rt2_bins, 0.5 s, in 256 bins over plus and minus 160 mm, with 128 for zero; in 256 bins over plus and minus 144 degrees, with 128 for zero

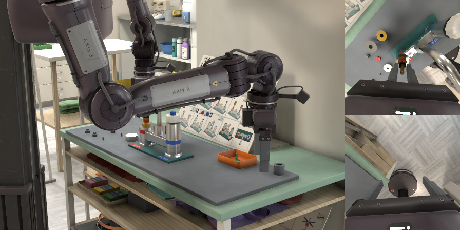R 477 -36 178, 0 0 -100, 0 -100 0, 110. L 160 564 136, 0 0 -100, -11 -99 0, 22. Base. Camera 335 -1282 608, -5 97 -25, 100 4 -2

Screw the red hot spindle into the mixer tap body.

0 128 128 128 128 128 128 0 127 128 128 128 128 183 204 128 128 128
